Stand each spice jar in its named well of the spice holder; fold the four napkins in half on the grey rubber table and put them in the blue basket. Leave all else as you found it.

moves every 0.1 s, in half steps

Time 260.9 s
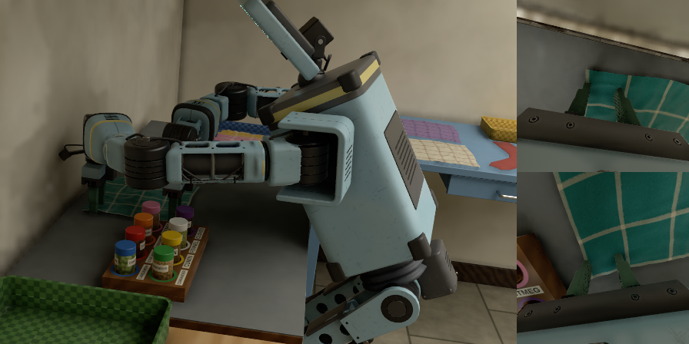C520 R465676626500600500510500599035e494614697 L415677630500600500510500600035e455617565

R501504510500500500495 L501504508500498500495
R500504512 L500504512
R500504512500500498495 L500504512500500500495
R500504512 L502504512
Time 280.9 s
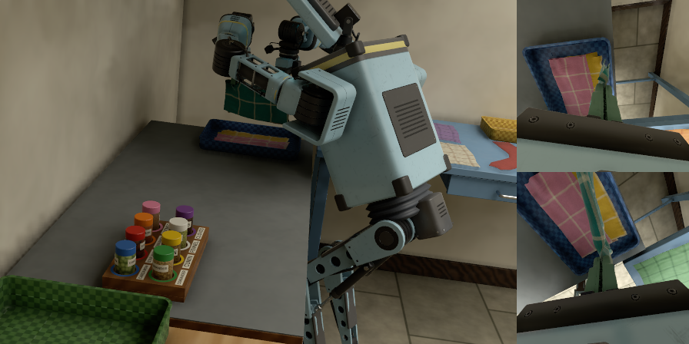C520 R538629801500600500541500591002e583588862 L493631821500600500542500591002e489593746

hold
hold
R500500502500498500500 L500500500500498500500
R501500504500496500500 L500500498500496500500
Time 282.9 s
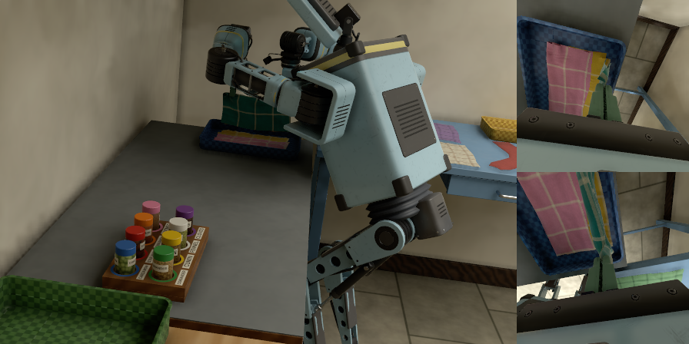C520 R541641812500600500509500600002e591599869 L493642816500600501510500600002e483599741

R498536482508500499500 L498536482508500499500
R497534477508500499500 L497534477508500499500
R497532475510500499500 L497532475510500497500
R500528472510500499500 L497530473510500497500
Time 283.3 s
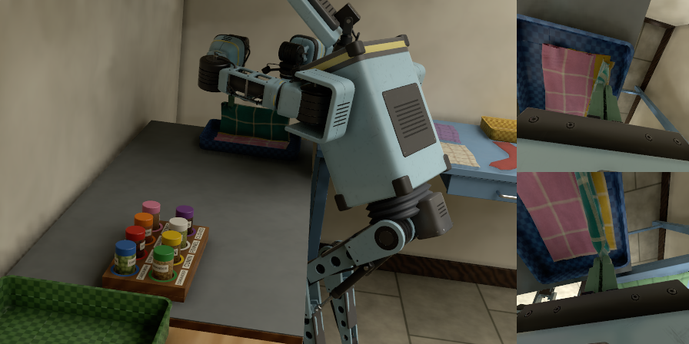C520 R541649807501600507510493599002e585600866 L492650812501600507509493599002e478604733

R498526469510500499500 L498526471510500499500
R498524469512500500500 L496524469512500500500
R498524469512500498500 L496522467512500498500
R496522467512500498500 L496524467510502497500
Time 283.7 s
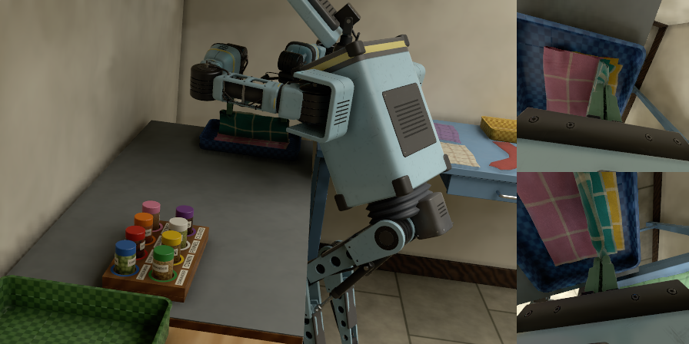C520 R540654801501599516510484598002e576601860 L492655805501599516509484598002e473609723

R496524467510500499500 L496524469510502499500
R498524469510500499500 L498524469512500500500
R498524469512500500500e461486459 L498522469512500498500
R496522469512500500500e462468453 L496524469510500497500
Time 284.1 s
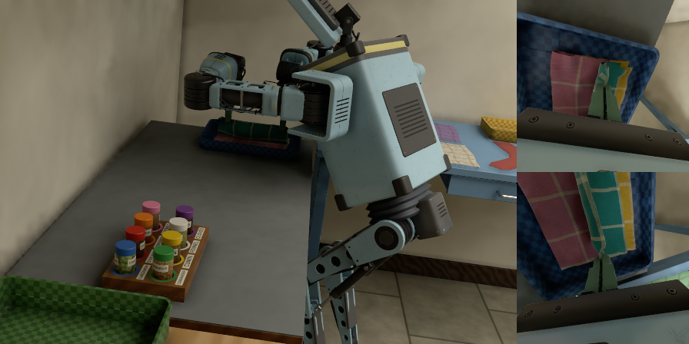C520 R540660794502597524509476597002e567601851 L491660798502597524510476597002e470613712

R496522469510500499500e466480455 L496524469510500499500
R498524471510500499500 L498524469512500500500
R499524474510500499500 L498524471512500498500
R497522475510500499500 L497522475510500497500
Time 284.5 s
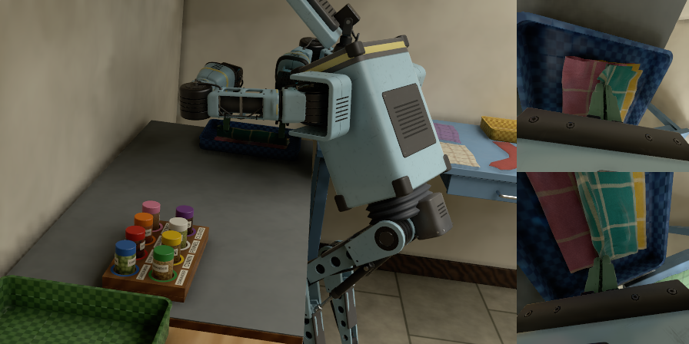C520 R539665787503595532509468594002e560599842 L491665792503595532509467594002e469618700

R499518478508500499500 L497518479508500499500
R498514484506500499500 L498514484
R499510490 L499510490504500501500
R501506494502500500500 L501506494
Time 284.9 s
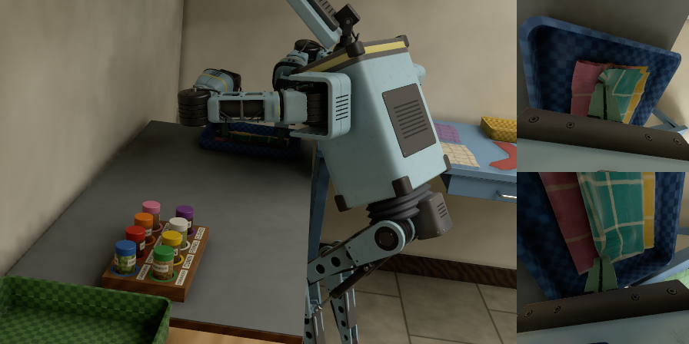C520 R538668784504593536509463593002e556600836 L490668788503593536509464593002e469621694

hold
hold
hold
R499498492486500500510 L497500492486500500510
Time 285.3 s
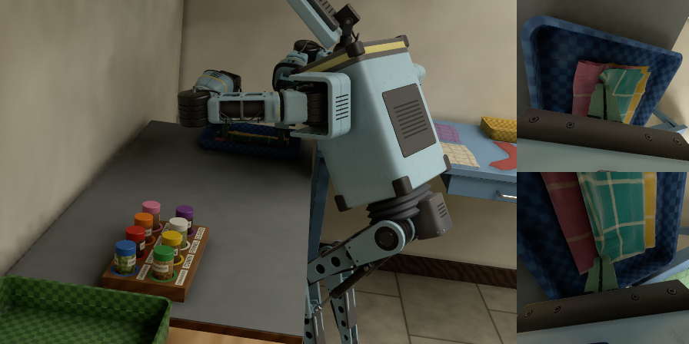C520 R539668783503593537509463592002e556600836 L490669788503593537509463592002e469621694

R498496482471500502519 L496498483471500502519e498474534
R499496480467500504500 L498496482467500504500e499470540
R499496480467500504511 L498494482465500503511
R497496479466500501500 L499496480465500503500
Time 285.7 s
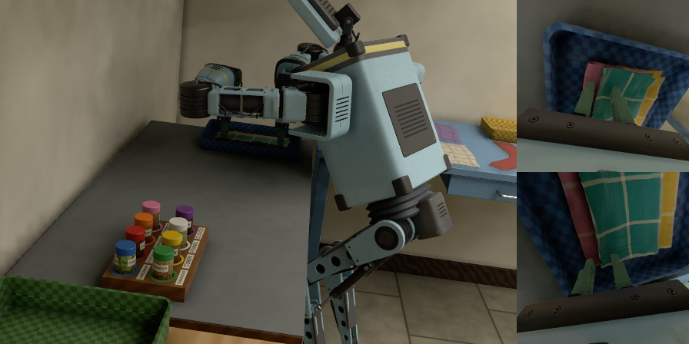C520 R538667779501599516510484598032e561604844 L490668784502599515510485598032e469616702

R496496481467500502500 L499494480467500504500
R500492488480500501500 L500492488479498503500
R501486494 L499486496
R500474498 L500474498500500500500
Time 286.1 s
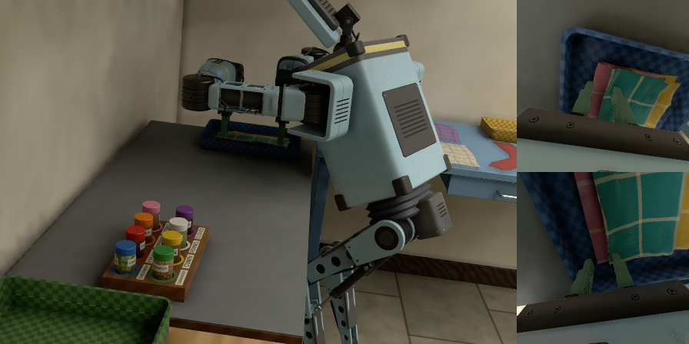C520 R538665777501600500510500600032e564607849 L489666781500600500509500600032e469613708

R502462500500500500503 L500462500500500500503
R506452503 L504452503500500500500
R507446505500500500503 L506446503
R510444503 L506444503
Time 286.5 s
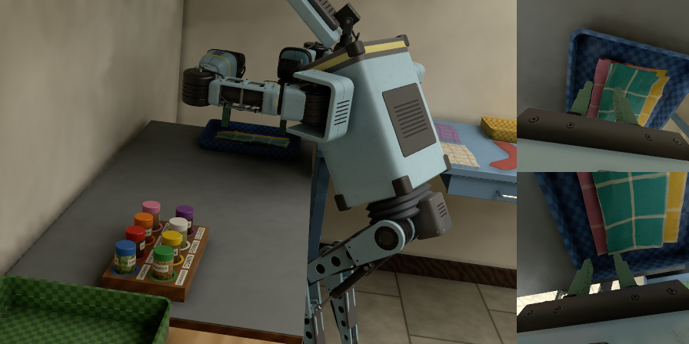C520 R539657777500600500510500600036e566602849 L490658782500600500509500600035e469608708

R512444504 L505444505500500500503
R514444504e510460501 L507446505e501488506
R514448504e510458501 L507448505e503468508
R508468501500500500503e514452502 L504470503
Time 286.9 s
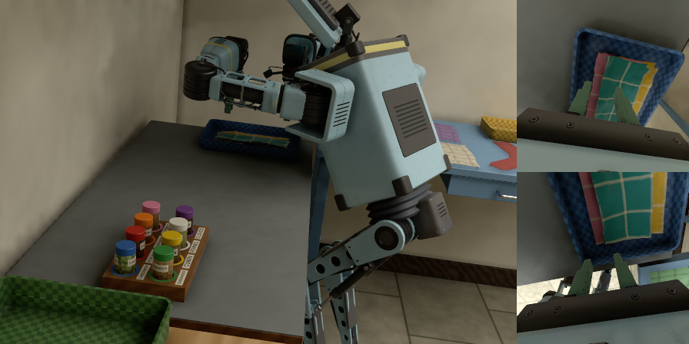C520 R542644778500600500510500600036e568594850 L491645783500600500510500600038e470603710

Re515444496 L502488500
Re517440494
Re519438492
Re518440486
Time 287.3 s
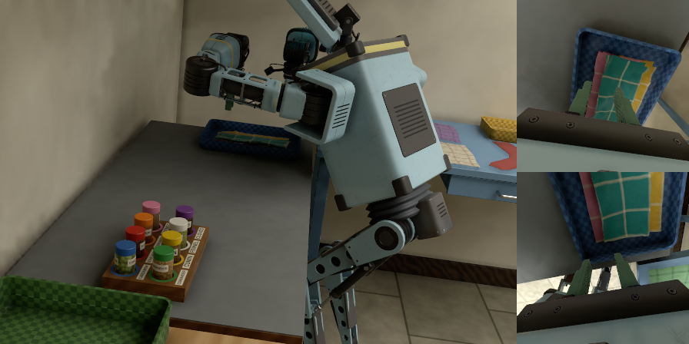C520 R542642778500600500509500600039e571581849 L492643783500600500510500600038e470601710

R500500502e518442484
R500494502e518448484 L500496500
R504482503e517462490 L502484502
R506474501 L504474503
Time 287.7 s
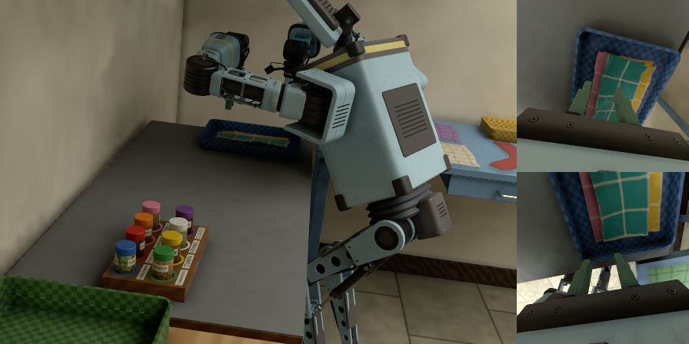C520 R542641778500600500509500600039e575571846 L492642783500600500510500600038e470600711

R506478501 L504476503
R502486500 L502486502
hold
hold
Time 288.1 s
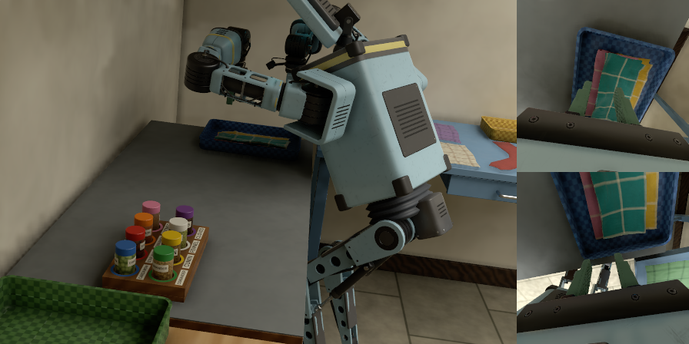C520 R543637778500600500509500600039e576569846 L492638783500600500510500600038e471598711

hold
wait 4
R496500497500500500505 L496498497500500500506
R492496497500500500516 L493496495500500500517
R486492496 L485490490
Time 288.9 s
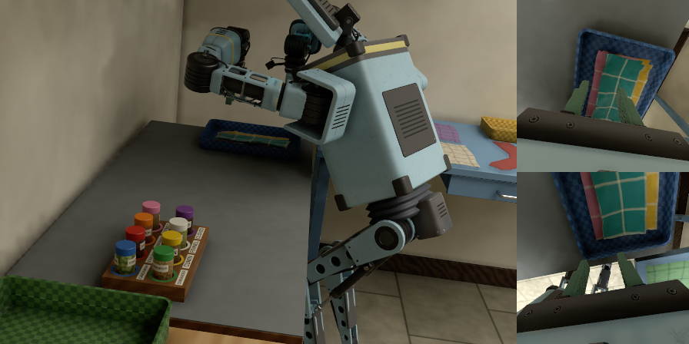C520 R542637778500600500509500600054e576569846 L491638783500600500510500600054e471598711

R481488493502500500515 L480486485500500500516
R475486491 L476484481
R471484490500500500515 L473482478500500500515e498484469
R469482492 L471480478e500478472
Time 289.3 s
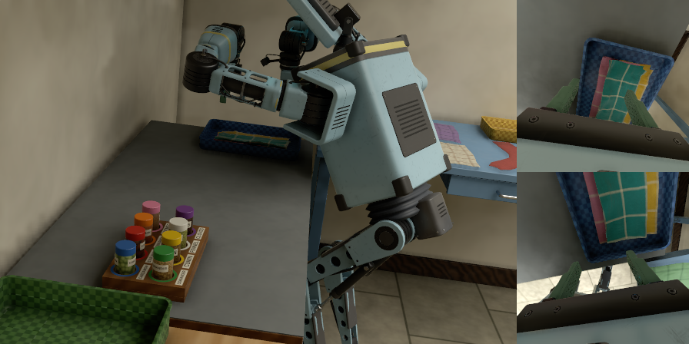C520 R537634776500600500509500600083e574569843 L487635779500600500510500600083e470596706

R469482492500500500515 L471480478500500500515
R471484490 L473482478
R471484490500500502510 L472482480500500500509e501486478
R475486493 L476484483e502482482
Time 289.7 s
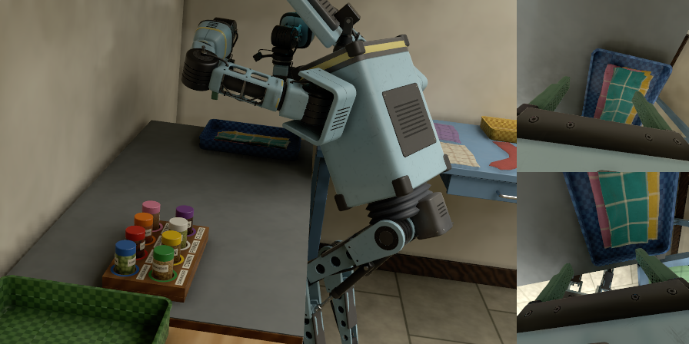C520 R531630774500600500509500600107e571568839 L480630774500600500510500600107e470594701

R480488495500500500503 L482488485500498500503
R486492496 L487492490
R492496497 L493496495
L496498497
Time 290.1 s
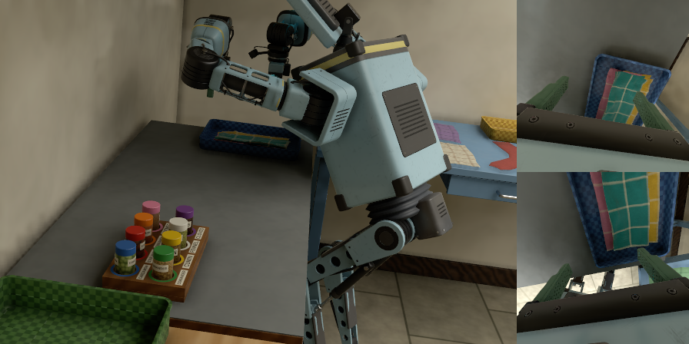C520 R528628773500600500509500600110e569568837 L477629772500600500509500600110e470592698

hold
hold
hold
hold
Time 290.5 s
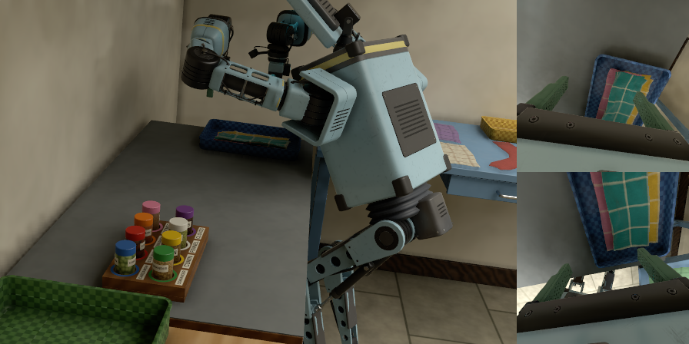C520 R528628773500600500509500600110e569568837 L477628772500600500509500600110e470592698

hold
hold
hold
hold
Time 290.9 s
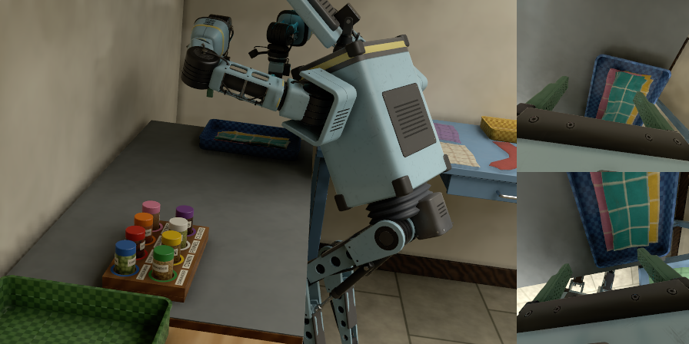C520 R528628773500600500509500600110e569568837 L477628772500600500509500600110e470592698

done
